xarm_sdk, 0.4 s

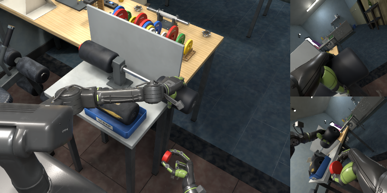R 457 -135 18, 5 100 1, 100 -5 -1, 39, tips 17 19 125, 24 73 125, 6 73 125, -10 43 56, -22 42 51. L 686 -40 115, 35 -4 -94, -93 8 -35, 96, tips 16 10 123, 21 -106 124, 4 -101 126, -13 -101 122, -28 -102 104. Base. Camera -87 -326 1011, 58 33 -75, 53 -85 3
right.set_servo_cartesian([456.6, -135.1, 18.4, -43.3, -89.5, -49.6])
right.set_gripper_position(350)
right.move_thumb(17.3, 18.6, 124.6)
right.move_index(24.1, 73.4, 125.5)
right.move_middle(6.2, 72.7, 125.2)
right.move_ring(-9.9, 42.9, 56.2)
right.move_little(-21.9, 41.7, 51.0)
left.set_servo_cartesian([685.9, -39.8, 115.4, -159.3, -0.6, -94.9])
left.set_gripper_position(850)
left.move_thumb(16.0, 10.2, 123.1)
left.move_index(20.6, -105.8, 124.0)
left.move_middle(4.0, -100.8, 125.8)
left.move_ring(-12.8, -101.1, 122.2)
left.move_little(-28.1, -101.8, 103.8)
base.move(0.0, 0.0, 0.0)

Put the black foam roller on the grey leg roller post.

right.set_servo_cartesian([456.6, -135.0, 18.5, -42.2, -89.5, -50.7])
right.set_gripper_position(219)
right.move_thumb(21.5, 61.7, 107.5)
right.move_index(21.2, 50.3, 118.5)
right.move_middle(5.9, 51.8, 116.8)
right.move_ring(-10.0, 42.7, 56.0)
right.move_little(-21.2, 40.9, 51.7)
left.set_servo_cartesian([688.8, 11.8, 116.0, -159.3, -0.6, -94.8])
left.set_gripper_position(743)
left.move_thumb(10.9, -25.4, 123.9)
left.move_index(20.2, -77.8, 129.0)
left.move_middle(5.5, -79.5, 124.3)
left.move_ring(-11.2, -90.6, 123.6)
left.move_little(-28.1, -98.2, 106.0)
base.move(0.0, 0.1, 0.0)
